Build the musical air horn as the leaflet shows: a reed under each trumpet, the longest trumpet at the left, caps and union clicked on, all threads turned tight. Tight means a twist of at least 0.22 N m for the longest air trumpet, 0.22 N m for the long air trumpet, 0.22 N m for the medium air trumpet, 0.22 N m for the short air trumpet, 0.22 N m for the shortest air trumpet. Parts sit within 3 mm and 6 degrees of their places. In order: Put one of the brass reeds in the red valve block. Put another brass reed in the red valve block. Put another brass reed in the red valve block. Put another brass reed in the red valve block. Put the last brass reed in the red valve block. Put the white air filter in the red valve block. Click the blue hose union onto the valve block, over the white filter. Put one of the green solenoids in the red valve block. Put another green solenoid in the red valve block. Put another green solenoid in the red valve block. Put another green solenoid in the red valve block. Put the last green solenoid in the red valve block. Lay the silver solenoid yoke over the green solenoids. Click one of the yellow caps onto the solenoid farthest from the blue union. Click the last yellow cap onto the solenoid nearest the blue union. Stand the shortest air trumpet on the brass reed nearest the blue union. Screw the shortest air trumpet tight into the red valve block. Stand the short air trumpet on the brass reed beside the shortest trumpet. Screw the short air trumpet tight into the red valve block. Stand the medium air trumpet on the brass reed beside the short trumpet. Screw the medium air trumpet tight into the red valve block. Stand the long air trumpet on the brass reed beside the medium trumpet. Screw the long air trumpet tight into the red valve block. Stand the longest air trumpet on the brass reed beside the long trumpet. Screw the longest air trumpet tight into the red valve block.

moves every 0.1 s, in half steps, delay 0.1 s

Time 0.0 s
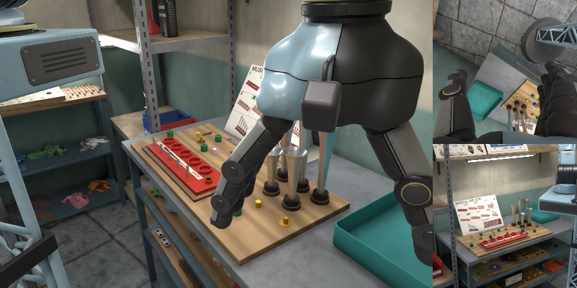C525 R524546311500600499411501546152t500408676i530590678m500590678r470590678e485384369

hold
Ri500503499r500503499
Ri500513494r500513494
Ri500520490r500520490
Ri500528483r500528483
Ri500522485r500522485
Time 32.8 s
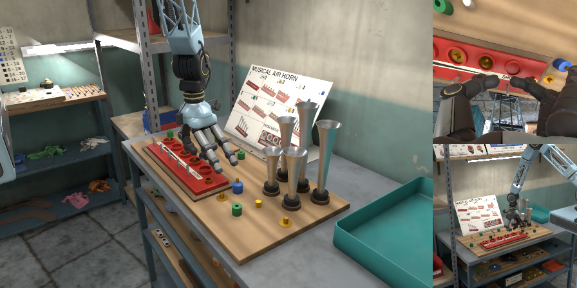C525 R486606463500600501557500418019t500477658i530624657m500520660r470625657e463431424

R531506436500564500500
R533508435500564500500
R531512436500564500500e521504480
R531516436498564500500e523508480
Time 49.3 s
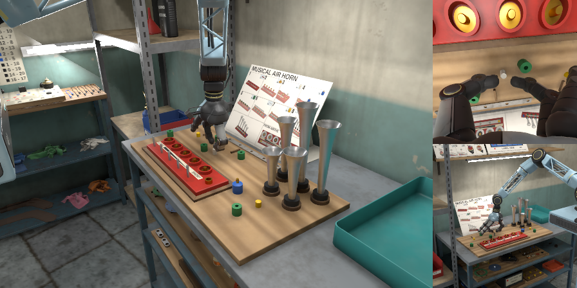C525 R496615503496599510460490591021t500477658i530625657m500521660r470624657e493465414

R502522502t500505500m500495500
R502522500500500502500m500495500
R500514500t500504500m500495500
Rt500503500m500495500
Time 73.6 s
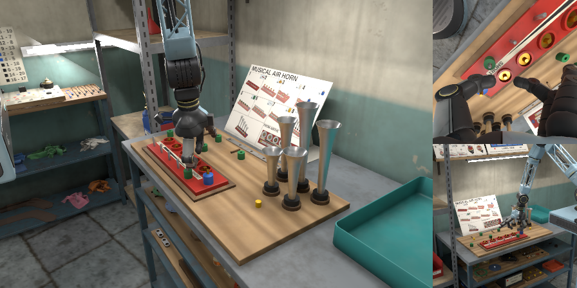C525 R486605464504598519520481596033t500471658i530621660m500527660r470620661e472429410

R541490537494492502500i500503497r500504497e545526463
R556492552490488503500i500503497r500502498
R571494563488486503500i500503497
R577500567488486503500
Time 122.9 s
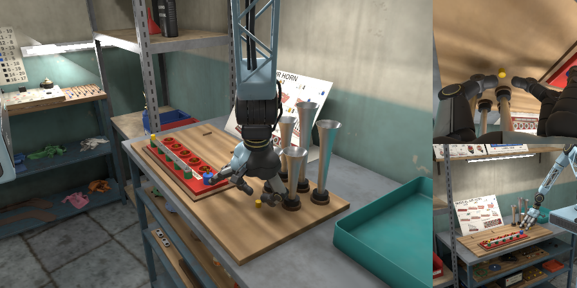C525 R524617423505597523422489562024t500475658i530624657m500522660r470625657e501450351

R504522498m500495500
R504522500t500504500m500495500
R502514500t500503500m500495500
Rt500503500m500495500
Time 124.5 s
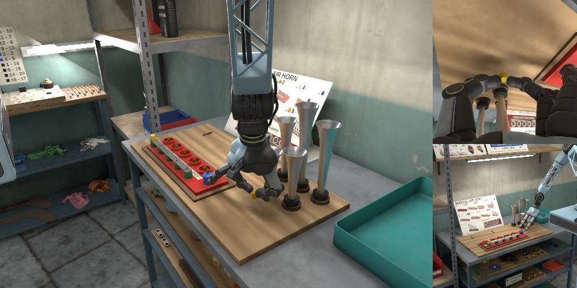C525 R519610426505597523423489562009t500481658i530616664m500513660r470618663e498443354

R427434539t500506498i500497502m500492496e453428543
R423442546498500500500t500506497i500497502m500490495r500499500e452434554
R419452550t500507497i500497502r500499501e452442562
R418464556t500507496i500498502m500488494r500499501e451450576
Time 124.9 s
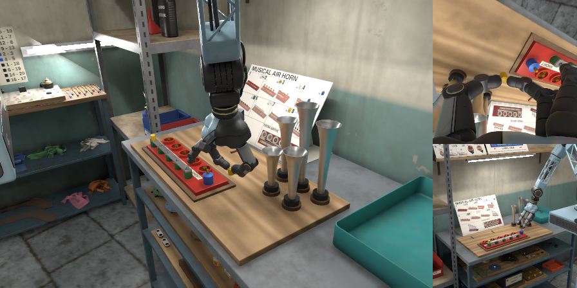C525 R503597435506597523423490562008t500482658i530612666m500513661r470617663e487428366

R416476562t500508496i500497502m500488493r500496503e452460586
R417492566i500497502m500487493r500498502e467482575
R420504564e486504561
R430520557t500509495i500498502m500485492r500498501e504522554
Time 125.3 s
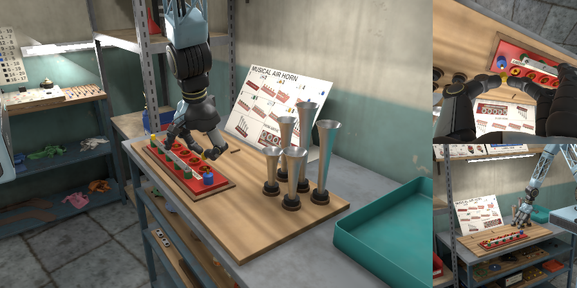C525 R486595449505597522423490562008t500482658i530610668m500513661r470615665e479423383

R437532551e519536543
R457538537t500510494i500496502m500484490r500497502e530546526
R476536522i500499500m500483490r500495503e533546512
R490522507502500500500t500511494i500499500r500494504e524530502
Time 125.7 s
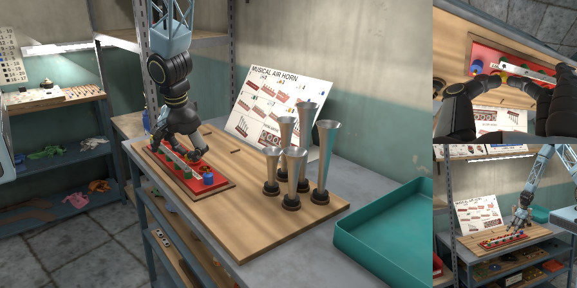C525 R476601457505597522423490563008t500482658i530606671m500513661r470612667e482430389

R496508502i500497501m500482489e512512497
R500500500t500512493i500496502m500481488r500495503
Ri500496502
Rt500513492i500497502m500480487r500496502
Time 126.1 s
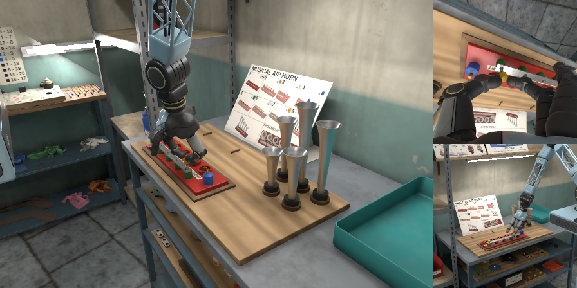C525 R476603457505597523423490562008t500482658i530603672m500513661r470605671e485433390

Ri500497502m500479487r500496502
hold
R502500498500500502500t500514492i500497502m500478486r500495502
R502502498502500504500
R502502498502500506500t500515491i500497502m500477485r500496502
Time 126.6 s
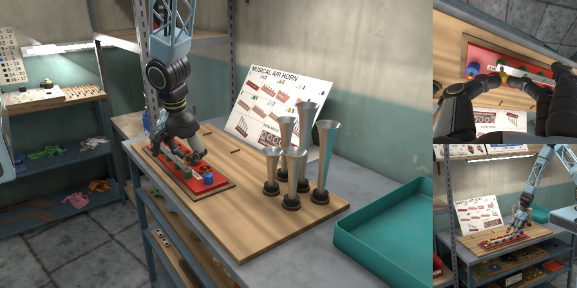C525 R476603457504597523423489562008t500482658i530600674m500513661r470599674e486433389

Ri500497501m500476484r500497501
R502500500502500504500
R500500500502500504500
R502502498502500506500i500498501r500499501
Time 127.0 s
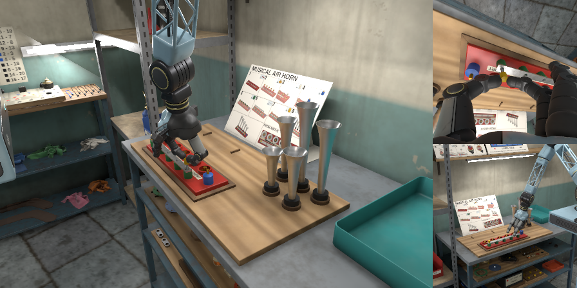C525 R476604457501597525423485562008t500482659i530596676m500513661r470596675e485433389

hold
R500502500502500504500
R500504498502500504500
R502508498500500504500
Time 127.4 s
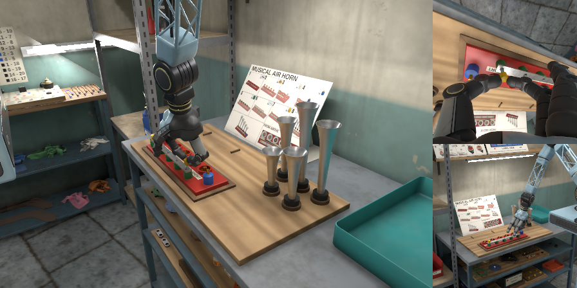C525 R476604457498596526424482562008t500482659i530595676m500513661r470595676e485433389

R500512498
R500516500
R502520498
R502518500
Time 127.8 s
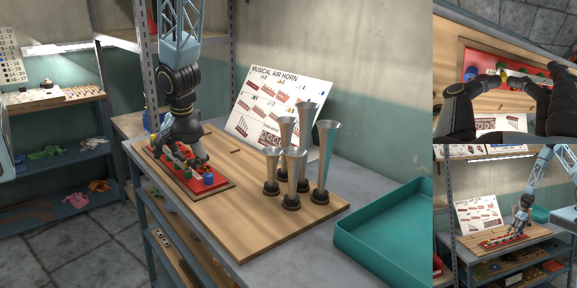C525 R476607456497597526424481562008t500482659i530594677m500513661r470595676e488436389

R500514500502500500500
hold
R502508500
R500506500
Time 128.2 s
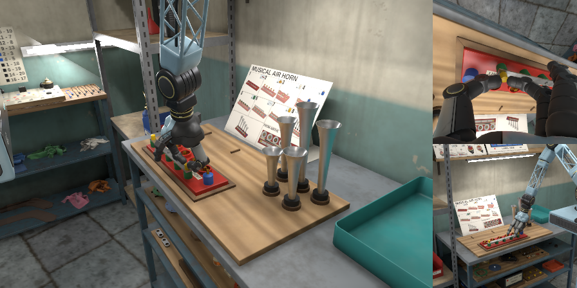C525 R476608456497596527424480562008t500482658i530594677m500514661r470595676e490438387

R500500500
R500496500
R500494500
hold
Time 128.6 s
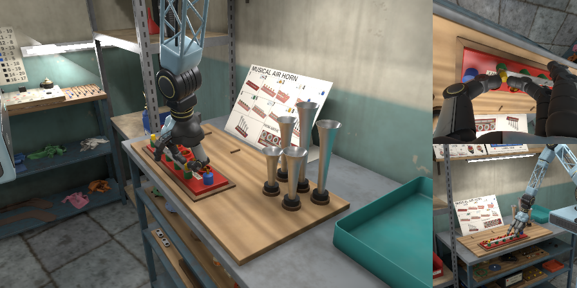C525 R476608456497596527424480562008t500482659i530594677m500513661r470595676e489438388

R502494500
hold
hold
R500498500t500513492m500480487
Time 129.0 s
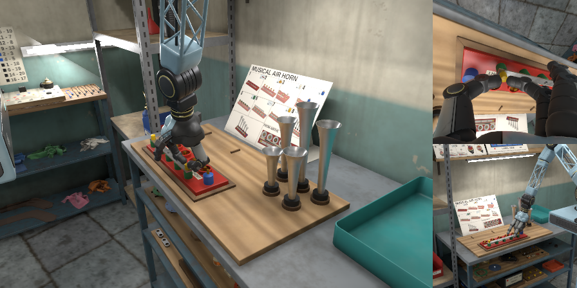C525 R476608456497596527424480562008t500482659i530594677m500513662r470595676e489437388

R500500500t500505497m500492495
Rt500499500m500501500
R500498498
R502484498t500499500
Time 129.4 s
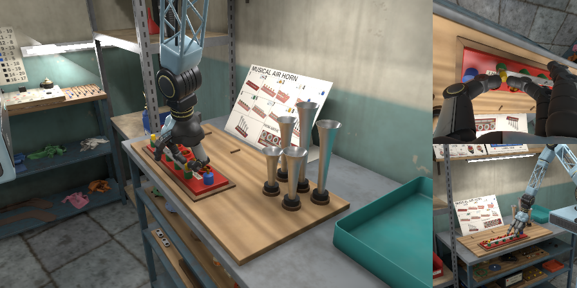C525 R476608456497596527424480562009t500481659i530594677m500513662r470595676e489437388

R504470498t500498500m500502500e467462512
R512462497t500497500i500504498m500503500r500504498e475464490
R520462493498500500500t500495499i500516491m500507499r500516491e495478460
R527466490t500493499i500523487m500509499r500520489e508490445
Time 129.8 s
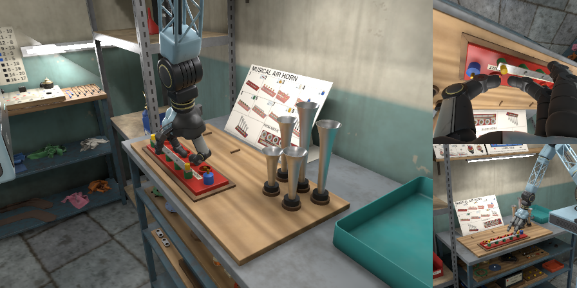C525 R479600456497596527424481562015t500479659i530599674m500517661r470600674e485431385

R526470492t500491499i500520488m500510499r500519488e516500439
R522480494t500492500i500514489m500508499r500514489e518506447
R514490497t500495500i500507494r500506495e512506469
Rt500498500i500506495e505502490
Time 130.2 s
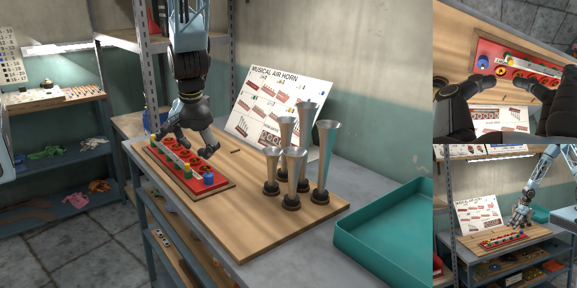C525 R484596454497596526424481562033t500470658i530621660m500527660r470617664e487431375

Rr500505496
Rr500505496
Rt500499502m500502502
Rt500489511m500512510r500503497
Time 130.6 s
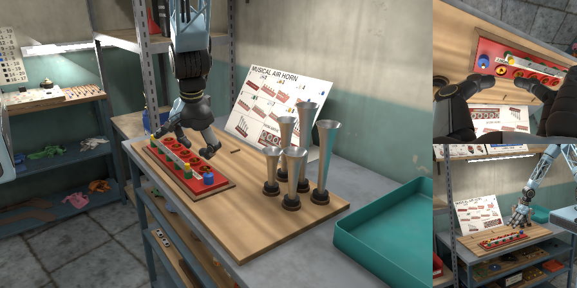C525 R484596454497596526424481562035t500469658i530624657m500528660r470621660e488431375

Rt500467520m500534519
Rt500452518m500551517r500504497
Rt500452508i500500499m500544508
Rt500468500m500526500
